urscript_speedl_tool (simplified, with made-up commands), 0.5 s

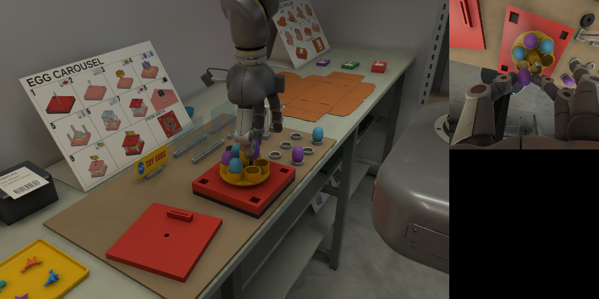R 44 371 702, 2 100 3, 37 -4 93, 24, tips 0 -24 176, 30 94 177, 0 23 178, -30 94 176. Base. Camera 1314, -2 48 88, 100 4 0

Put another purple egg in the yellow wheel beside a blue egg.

speedl(in_tool([0.001, -0.004, 0.025, -0.01, -0.01, -0.05]), a=5)
rq_move(240)
set_thumb([0.000, 0.000, 0.000])
set_index([0.000, 0.000, 0.000])
set_middle([0.000, 0.000, 0.000])
set_ring([0.000, 0.000, 0.000])
set_base([0.000, 0.000, 0.000])
